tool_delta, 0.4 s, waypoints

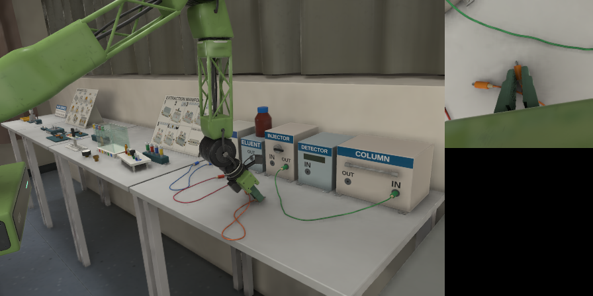R 88 486 1010, 52 82 25, 44 0 -90, 12. Base. Camera 489, -2 28 96, 100 8 0

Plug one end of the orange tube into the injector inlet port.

R503500495500500500488 B500500500
